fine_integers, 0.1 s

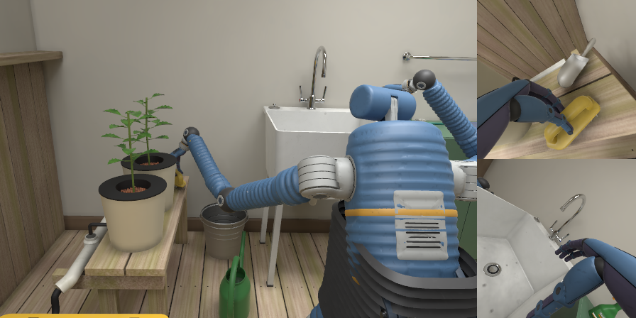R 675 -178 948, 35 19 -92, 80 44 40, 116, tips 15 -27 139, 23 111 142, 6 111 142, -11 112 137. L 870 816 529, 12 -8 -99, 30 -95 11, 23, tips 15 -17 144, 21 -56 142, 6 -55 142, -10 -54 137. Camera -955 563 1244, 94 -4 -33, -3 -100 3
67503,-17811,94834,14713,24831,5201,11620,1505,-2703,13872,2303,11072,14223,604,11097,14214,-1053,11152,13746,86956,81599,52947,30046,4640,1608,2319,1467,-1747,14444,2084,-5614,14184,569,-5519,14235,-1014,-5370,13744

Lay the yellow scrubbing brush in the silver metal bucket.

67496,-17819,94848,14713,24834,5197,11620,1502,-2701,13873,2305,11069,14224,606,11094,14215,-1056,11148,13747,86957,81600,52849,30039,4654,1596,833,1794,-6255,13972,1887,-3372,13090,533,-4102,13527,-967,-4692,13474
